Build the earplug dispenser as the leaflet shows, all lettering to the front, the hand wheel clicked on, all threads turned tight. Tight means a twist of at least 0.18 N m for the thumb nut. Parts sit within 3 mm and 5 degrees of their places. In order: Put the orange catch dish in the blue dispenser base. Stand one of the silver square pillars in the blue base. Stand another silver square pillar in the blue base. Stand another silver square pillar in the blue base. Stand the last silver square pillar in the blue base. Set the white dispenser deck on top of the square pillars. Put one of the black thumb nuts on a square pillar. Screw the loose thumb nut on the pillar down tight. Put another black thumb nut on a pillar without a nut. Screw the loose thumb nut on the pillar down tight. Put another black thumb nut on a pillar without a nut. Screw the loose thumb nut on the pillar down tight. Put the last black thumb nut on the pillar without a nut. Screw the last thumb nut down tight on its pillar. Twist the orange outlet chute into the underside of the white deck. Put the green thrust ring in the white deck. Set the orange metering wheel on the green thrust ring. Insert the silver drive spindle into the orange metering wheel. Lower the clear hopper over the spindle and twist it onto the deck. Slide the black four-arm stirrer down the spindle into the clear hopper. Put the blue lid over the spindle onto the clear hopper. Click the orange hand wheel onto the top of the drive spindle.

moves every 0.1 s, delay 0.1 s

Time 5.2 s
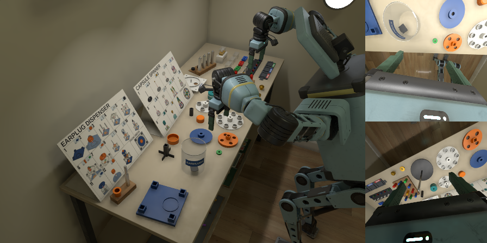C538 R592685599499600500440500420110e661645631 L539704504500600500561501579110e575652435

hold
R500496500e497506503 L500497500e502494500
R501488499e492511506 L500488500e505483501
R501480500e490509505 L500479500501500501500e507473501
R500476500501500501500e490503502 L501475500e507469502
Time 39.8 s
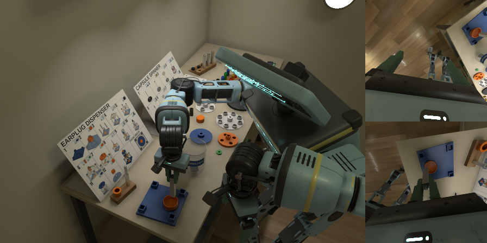C538 R493713428500600500405500532015e500669504 L535675367500600500476500597110e607618336

R500527484500499500500
R500518490
R500508495
R500503499
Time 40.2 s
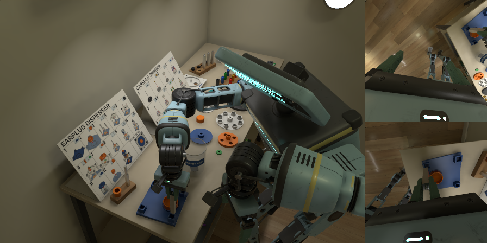C538 R493724420500600500405500531015e502674496 L535675367500600500476500597110e607618336

hold
hold
hold
R498504501
R496509501500500501500
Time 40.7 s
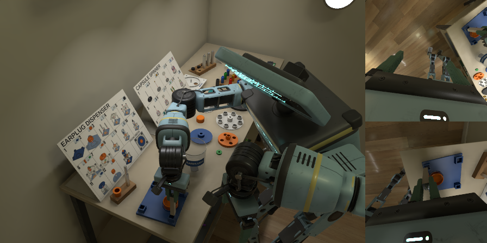C538 R493725419500600500405500531015e502675496 L535675367500600500476500597110e607618336

R496510501
R498508501
R500504500499501500500
hold
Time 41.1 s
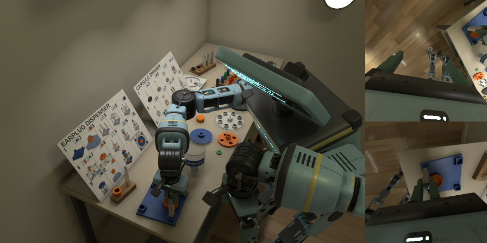C538 R491728420499600500405499531015e502676496 L535675367500600500476500597110e607618336

R500500500500500500500
hold
hold
R500502500
R500504500
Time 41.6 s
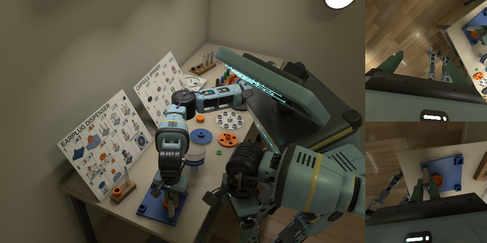C538 R492729420499600500405499532015e502677496 L535675367500600500476500597110e607618336

R500506500501500499500
R500506500
R500506500
R500505501
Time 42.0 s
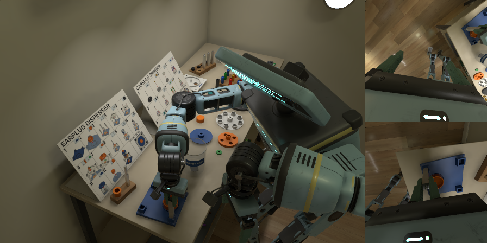C538 R492732420500600500405500532015e502678496 L535675367500600500476500597110e607618336

R500505501
R500505500
R500506500
R500506500
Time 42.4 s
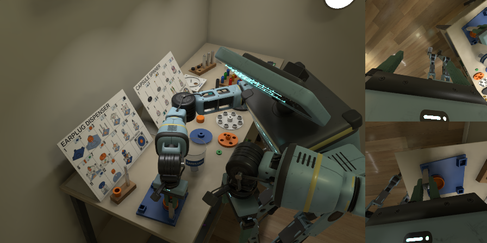C538 R491734420500600500405500532015e502679496 L535675367500600500476500597110e607618336

R500505500
R500500500
hold
hold
hold
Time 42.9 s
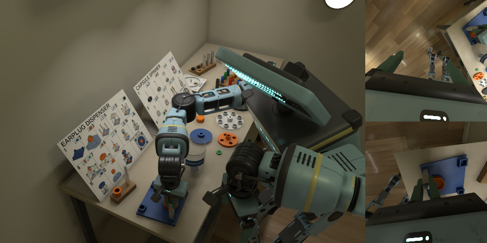C538 R492735420500600500405500532015e502680496 L535675367500600500476500597110e607618336

hold
hold
R500500501500500500513
hold
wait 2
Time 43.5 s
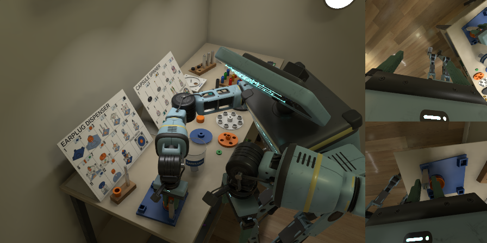C538 R491735420500600500405500532028e502680496 L535675367500600500476500597110e607618336

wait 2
R500491500
R500479501
R500466502
R501461506500501500506
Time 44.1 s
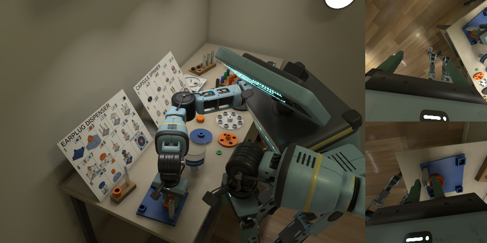C538 R491731420500600500405500532028e502678496 L535675367500600500476500597110e607618336

R501474522
R502494539500502500500
R502503549500503500500
R503504551500503500500
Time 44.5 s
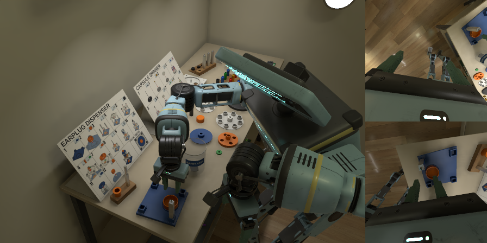C538 R492720429500600500406500533034e500672506 L535675366500600500476500597110e607619336

R503503551501503500500
R504503550501503499500
R503504550
R503504549500502499500
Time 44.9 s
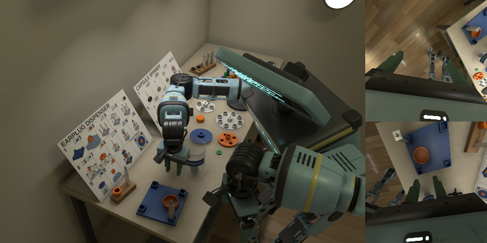C538 R493721454499600500407499538034e500675533 L535675367500600500476500597110e607619336

R503503546500503500500
R503502541
R502502530501501500500
R501502518501501499500e507497518
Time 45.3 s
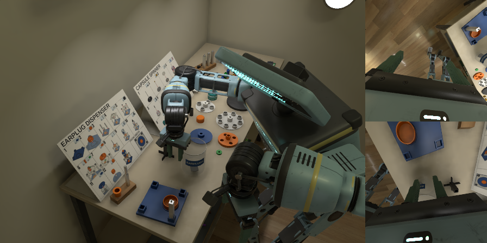C538 R494723473499600500409499541034e505676550 L535675367500600500476500597110e607619336

R500501508
hold
hold
R500500500
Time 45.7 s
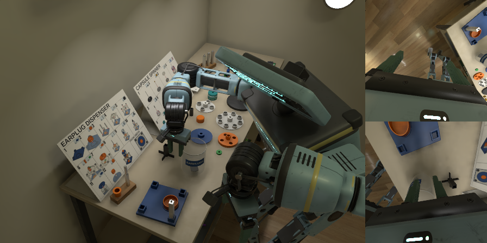C538 R494723476500600501409500541034e506675551 L535675367500600500476500597110e607618336

hold
B498497500
B494493500
B489488500
B485483500
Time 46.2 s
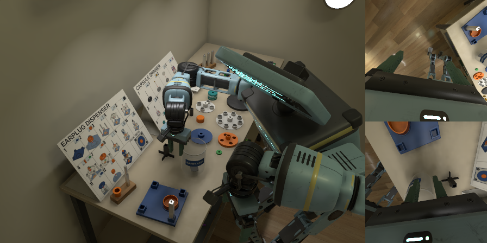C538 R495723478500600501409500541034e506675553 L536676368500600500476500597110e607618338

B481478500
B478474500
B475470500
B473468500
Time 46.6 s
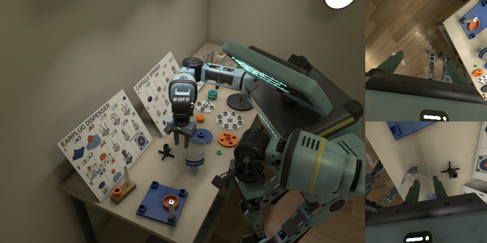C538 R502723492500600501409500541034e513675567 L543676382500600500476500597110e615618352

B471466500
B469464500
B468463500
B469463500
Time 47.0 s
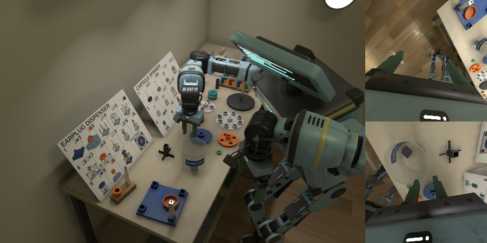C538 R511723510500600501409500541034e522675586 L552675401500600500476500597110e624618370

B469464500
B470465500
B472467500
B474469500
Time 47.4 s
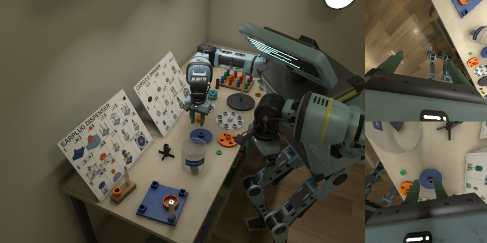C538 R520723528500600501409500541034e531675604 L561675419500600500476500597110e632618388

B477473500
B480477500
B484481500
B488486500
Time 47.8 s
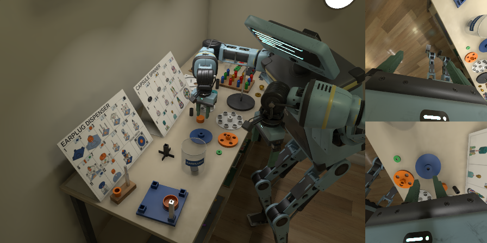C538 R526723541500600500409500541034e537675616 L567675432500600500476500597110e638618401

B492491500
hold
hold
hold
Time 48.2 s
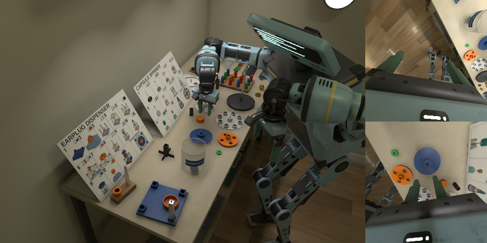C538 R527723543500600500409500541034e538675619 L568675434500600500476500597110e640618404

hold
hold
R501500511
R501500522500501500500
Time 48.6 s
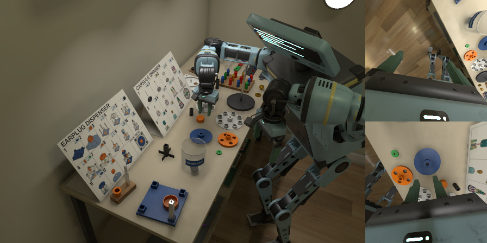C538 R527723543500600501409500541034e538675619 L568675434500600500476500597110e640618403

R502500537500502500500
R503499547500503500500
R504499552500503500500
R504499553500503500500
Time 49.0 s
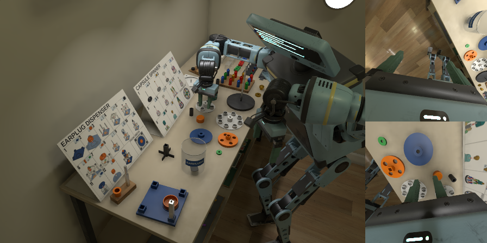C538 R528723560500600500410500544034e545675632 L568675434500600500476500597110e640618403

R503500553500503500500
R503499552500503499500
R503499552500502499500
R503500553500502500500
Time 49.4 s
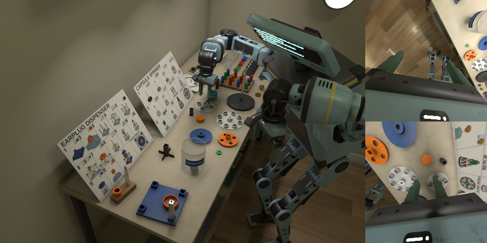C538 R529722583500600500412500548034e561676650 L568675434500600500476500597110e640618404

R504500553501503500500
R504499552501503500500
R503499552500503500500
R503499552500503500500
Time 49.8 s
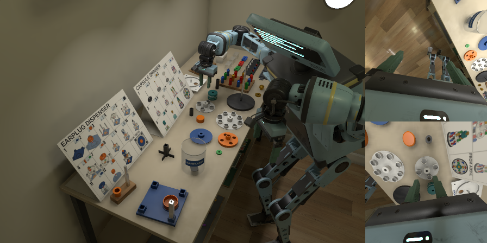C538 R530722609500600500414500552034e584675664 L568675434500600500476500597110e640618404

R503499553500503500500
R503499553500503500500e533499510
R503500552501503500500e529501507
R503500552501503500500e527501505
